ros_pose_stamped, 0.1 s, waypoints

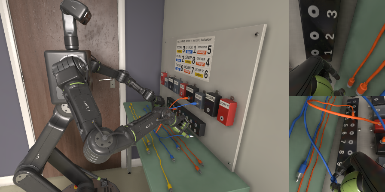R 565 -249 80, 65 -29 -70, 44 90 4, 2, tips 13 34 125, 16 57 126, 7 45 64, -10 43 57, -22 41 52. L 581 250 44, 8 71 -70, -100 2 -10, 12, tips 15 -28 124, 16 -65 126, 6 -43 74, -10 -40 66, -21 -39 59. Base. Camera 175 -890 497, 23 93 -29, 97 -24 2
right_pose: {position: {x: 0.5655, y: -0.2492, z: 0.0803}, orientation: {x: 0.214, y: 0.897, z: -0.068, w: 0.380}}
right_gripper: {position: 0.0022}
right_thumb: {thumb_x: 0.0131, thumb_y: 0.0341, thumb_z: 0.1246}
right_index: {index_x: 0.0158, index_y: 0.0574, index_z: 0.1259}
right_middle: {middle_x: 0.0067, middle_y: 0.0451, middle_z: 0.0640}
right_ring: {ring_x: -0.0104, ring_y: 0.0427, ring_z: 0.0569}
right_little: {little_x: -0.0221, little_y: 0.0411, little_z: 0.0518}
left_pose: {position: {x: 0.5806, y: 0.2502, z: 0.0444}, orientation: {x: -0.659, y: 0.644, z: 0.238, w: 0.305}}
left_gripper: {position: 0.0116}
left_thumb: {thumb_x: 0.0152, thumb_y: -0.0277, thumb_z: 0.1245}
left_index: {index_x: 0.0157, index_y: -0.0651, index_z: 0.1259}
left_middle: {middle_x: 0.0062, middle_y: -0.0433, middle_z: 0.0743}
left_ring: {ring_x: -0.0100, ring_y: -0.0403, ring_z: 0.0663}
left_little: {little_x: -0.0214, little_y: -0.0391, little_z: 0.0592}
base: {forward: 0.0000, left: 0.0000, turn_left: 0.000}

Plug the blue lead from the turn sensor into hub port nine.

right_pose: {position: {x: 0.5634, y: -0.2372, z: 0.0949}, orientation: {x: 0.098, y: 0.919, z: -0.030, w: 0.381}}
right_gripper: {position: 0.0000}
right_thumb: {thumb_x: 0.0143, thumb_y: 0.0485, thumb_z: 0.1202}
right_index: {index_x: 0.0181, index_y: 0.0430, index_z: 0.1204}
right_middle: {middle_x: 0.0067, middle_y: 0.0452, middle_z: 0.0627}
right_ring: {ring_x: -0.0099, ring_y: 0.0432, ring_z: 0.0556}
right_little: {little_x: -0.0215, little_y: 0.0421, little_z: 0.0514}
left_pose: {position: {x: 0.5803, y: 0.2506, z: 0.0446}, orientation: {x: -0.660, y: 0.644, z: 0.238, w: 0.305}}
left_gripper: {position: 0.0114}
left_thumb: {thumb_x: 0.0158, thumb_y: -0.0274, thumb_z: 0.1244}
left_index: {index_x: 0.0155, index_y: -0.0651, index_z: 0.1259}
left_middle: {middle_x: 0.0062, middle_y: -0.0432, middle_z: 0.0743}
left_ring: {ring_x: -0.0101, ring_y: -0.0403, ring_z: 0.0659}
left_little: {little_x: -0.0210, little_y: -0.0387, little_z: 0.0589}
base: {forward: -0.0004, left: 0.0001, turn_left: 0.000}
